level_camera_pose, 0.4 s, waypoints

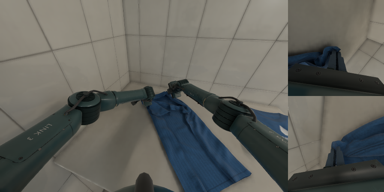R 198 450 662, -12 72 69, 26 69 -68, 4. L 1 456 580, -10 73 68, -26 -68 69, 3. Base. Head 0 36. Camera 1301, 0 59 81, 100 0 0
R549612416488572569526569432004 L500614395490573568474432569003 B500500500 E500500

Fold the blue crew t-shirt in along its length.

R549612416488572569526569432034 L500614395490573568474432569034 E501500
